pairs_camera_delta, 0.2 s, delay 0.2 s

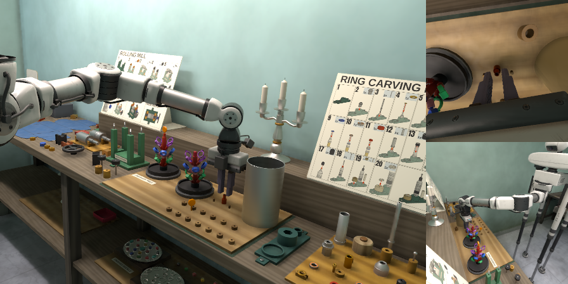R 36 141 1038, -7 96 27, 82 21 -54, 19. Camera 461, 7 -96 -27

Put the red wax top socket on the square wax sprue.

position x=-1 y=+13 z=+3
